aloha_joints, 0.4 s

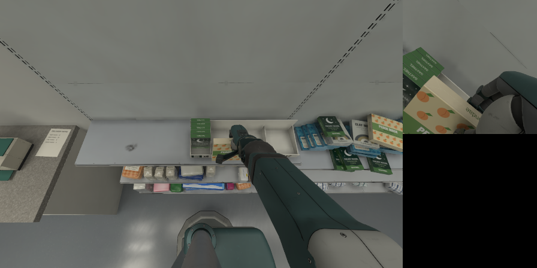R joints -88 7 127 6 0, 65 484 348, 0 5 -100, 4 100 5, 20, tips 16 33 123, 21 66 125, 4 68 124. Torso joints 938. Base. Head 90 62. Camera -57 238 890, 0 47 -88, 100 0 0
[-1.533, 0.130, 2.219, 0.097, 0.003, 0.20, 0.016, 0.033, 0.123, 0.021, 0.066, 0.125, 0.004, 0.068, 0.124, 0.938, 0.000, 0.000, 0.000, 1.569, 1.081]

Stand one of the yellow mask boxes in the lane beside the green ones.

[-1.533, 0.128, 2.219, 0.098, 0.002, 0.05, 0.018, 0.054, 0.116, 0.021, 0.052, 0.121, 0.004, 0.062, 0.122, 0.938, 0.015, 0.000, -0.004, 1.567, 1.081]
